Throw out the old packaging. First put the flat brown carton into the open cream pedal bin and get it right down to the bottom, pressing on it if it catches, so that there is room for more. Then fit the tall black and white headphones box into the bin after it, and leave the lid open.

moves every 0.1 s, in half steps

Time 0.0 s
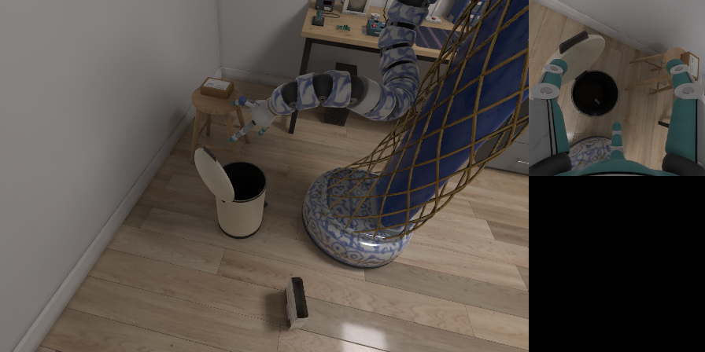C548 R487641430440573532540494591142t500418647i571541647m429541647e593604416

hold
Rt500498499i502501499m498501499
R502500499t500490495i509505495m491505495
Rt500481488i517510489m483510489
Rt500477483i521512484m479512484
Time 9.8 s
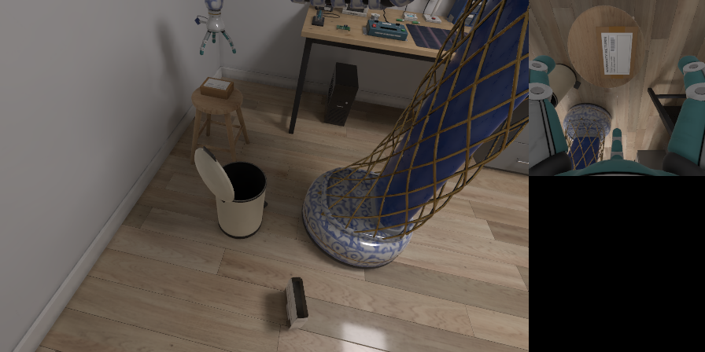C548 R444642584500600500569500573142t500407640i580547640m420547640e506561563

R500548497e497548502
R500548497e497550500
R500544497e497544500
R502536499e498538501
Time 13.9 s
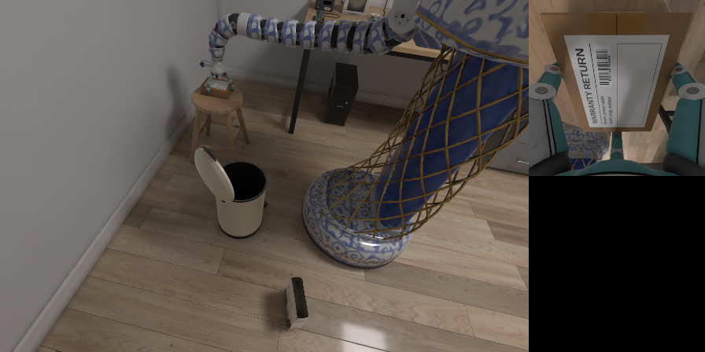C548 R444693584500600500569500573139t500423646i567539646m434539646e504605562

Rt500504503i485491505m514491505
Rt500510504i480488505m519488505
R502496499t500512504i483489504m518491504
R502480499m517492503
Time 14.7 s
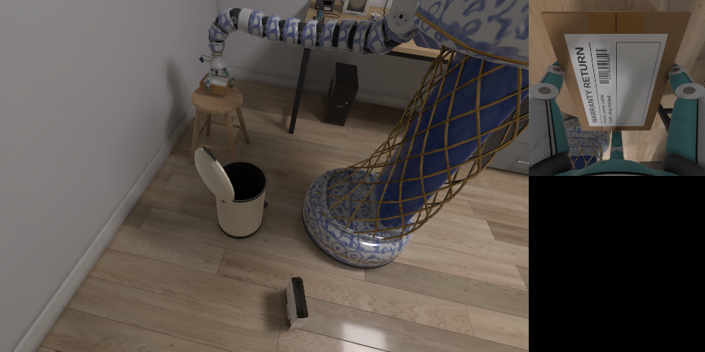C548 R444685584500600500569500573136t500421647i565537648m436537648e506602563

hold
R499488498i484488503m515490503
hold
hold
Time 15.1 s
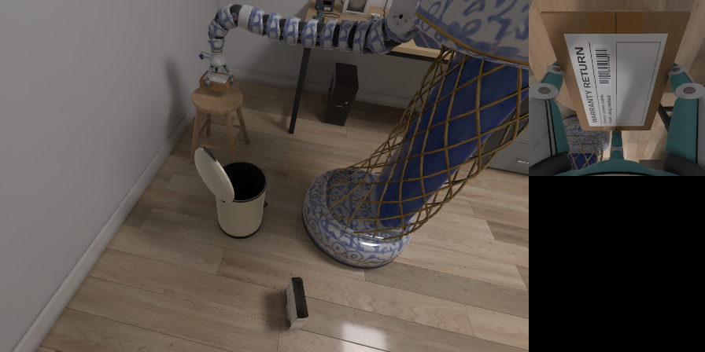C548 R444682584501600500569499573136t500421647i565537647m436536648e506601563

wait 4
R499494498i485488504m514489503
hold
hold
hold
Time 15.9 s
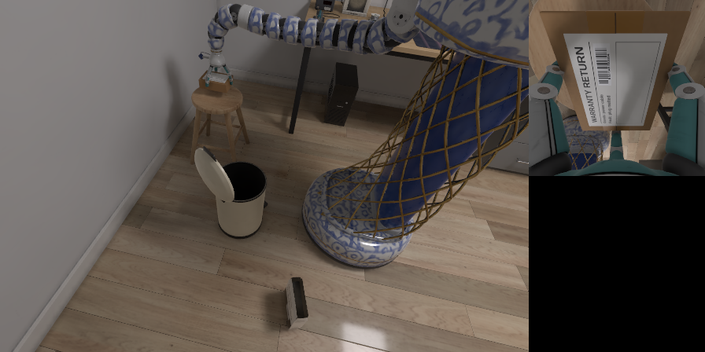C548 R443682584501600500569499573136t500421647i565537648m436536648e505600563

R507496483501500504500
R513494466502500510500
R516492453502500513500t500512503i486487503
R516488450500500514500e548556450
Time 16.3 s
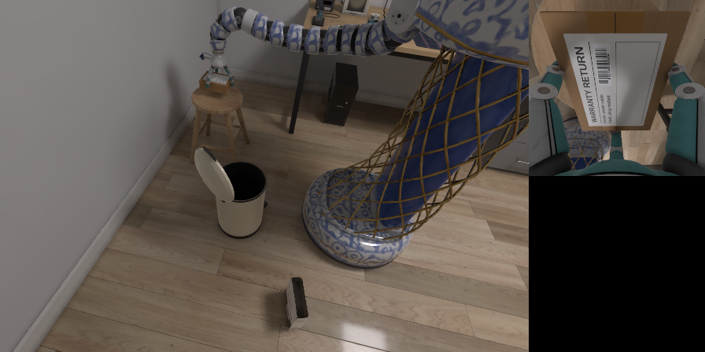C548 R445682579496600501568502573136t500421647i565536648m436536648e511607559

R517490447500500514500e544544445
R517490447501500516500e544538438
R518488446503500515500e541530430
R517488447503500515500
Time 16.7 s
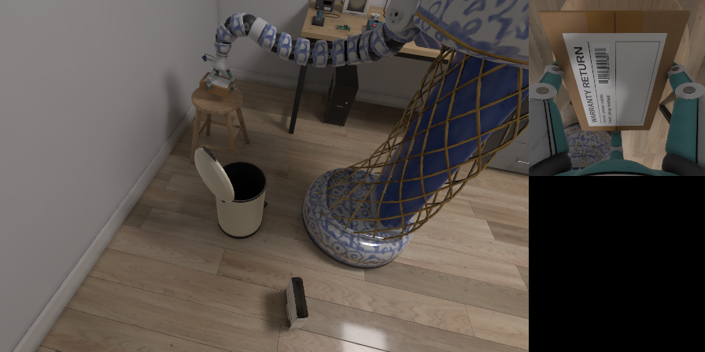C548 R447681570487599502568508573136t500421647i565536648m436536648e519615548

R515488448502500513500e528524422
R511486453502500513500i486487503m513489503e518524414
R512488455501500512500e508528407
R515490458501500512500e503530403
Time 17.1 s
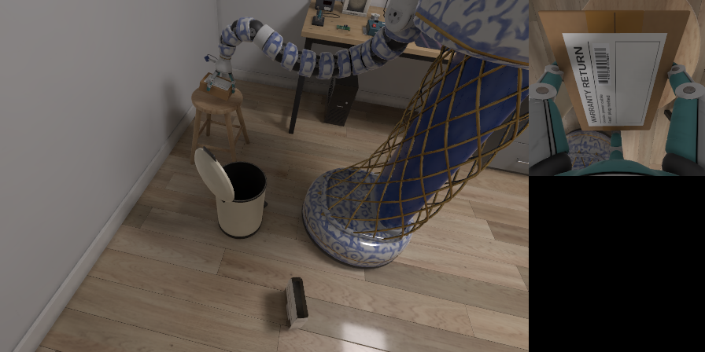C548 R449679562479598503567513573136t500421647i565536648m436535648e523619533

R515494455502500510500e502528401
R515494455502500510500e504524407
R516492450504500512500e507520402
R519490440503500515500e514520390
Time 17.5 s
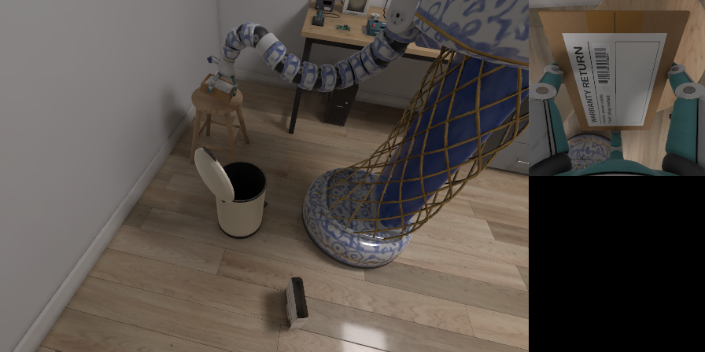C548 R451678556473596503566516573136t500421647i565536648m435535648e524623516

R523490428503500518500
R522488424504500519500i487487503
R524490420505500521500
R525488417505500521500
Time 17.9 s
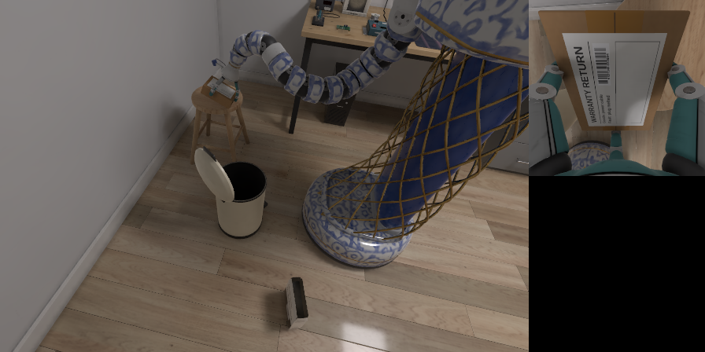C548 R455677543461592504564524573136t500421647i565536648m435535648e529626496

R526488411505500521500
R527488406504500519500
R526486401504500519500
R527486396501500519500
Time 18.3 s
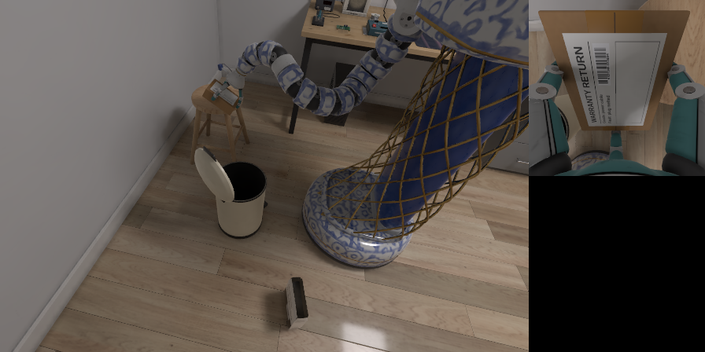C548 R459675529450586506561530573136t500421647i565536648m435535648e538628476

R528488386499498516500t500513504i488486503m512490503
R531488383498498511500
R530490382496496505500e554508413
R529492385494496502500e546524429
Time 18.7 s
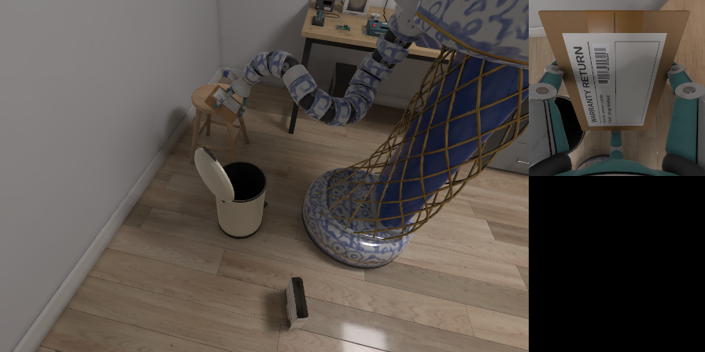C548 R465674510444582504558536574136t500420647i565536648m435535648e548629459

R529494380492496496500e536542443
R530496375490498492500e533536446
R530504367490496485500e527518445
R532518368492496481500
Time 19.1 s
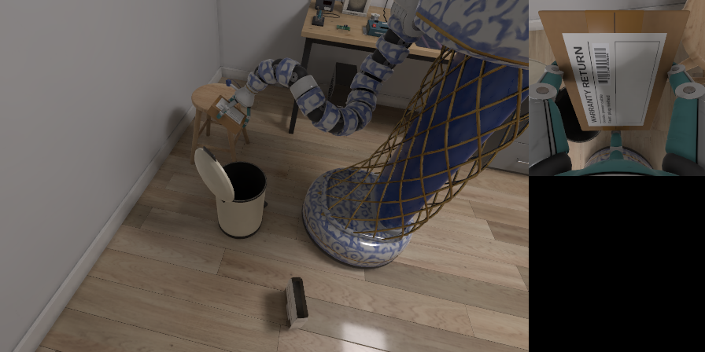C548 R470674489447585499558537572136t500420647i565536648m435535648e555635449

R533534372495496475500
R534548377495498472500i489486503m511489503
R532560385499500467500
R533570394500500466500
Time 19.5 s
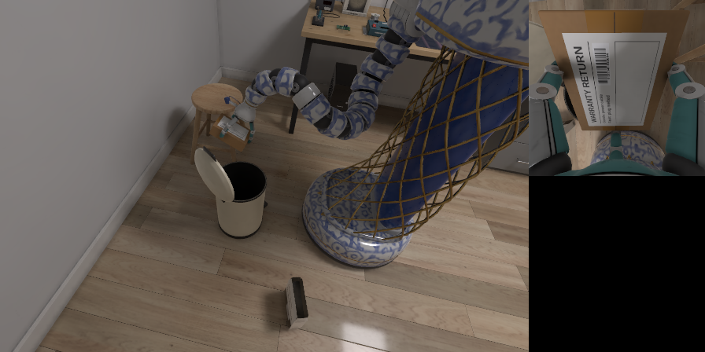C548 R476682468461592496563529572136t500420647i565535648m435535648e559635440

R533578397503500462500
R533582404503500462500
R530582406503500462500
R528578415503500466500
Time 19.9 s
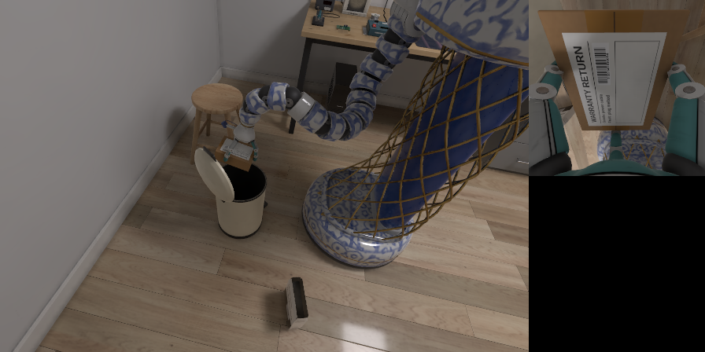C548 R482697451483599499568513573136t500420647i565535648m436535648e557639436

R525566427504500471500
R520550442501500477500m510490502
R513530462500500486500
R505512482497500492500
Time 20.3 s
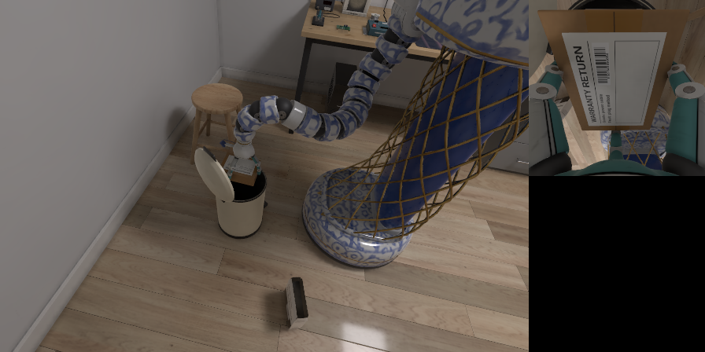C548 R486708440499600501569500573136t500420646i565535648m436535648e553642436

hold
hold
hold
Rt500514504i489487503m509489502
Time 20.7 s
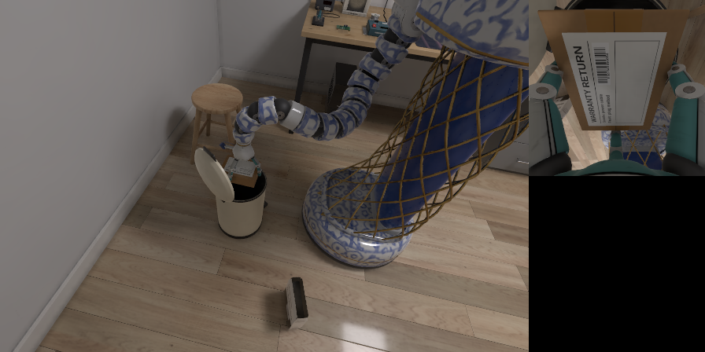C548 R487708439500600500569500573136t500420646i565535648m436535648e552642436

hold
R498496501
hold
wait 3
R500504500
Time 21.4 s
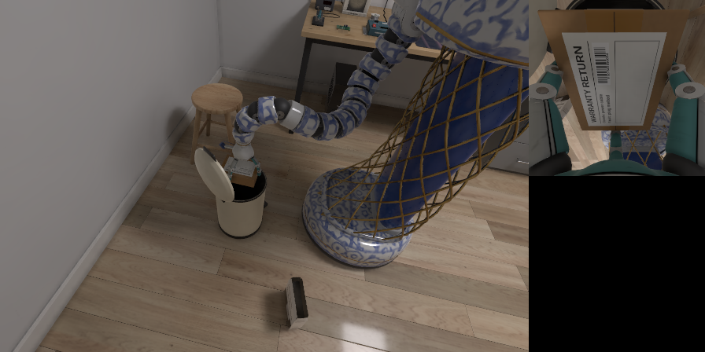C548 R486708439500600500569500573136t500420646i565535648m435534648e552642437

R501518502e502516499
R503536500e502534499
R503552500e502550499
R502556499e502556499
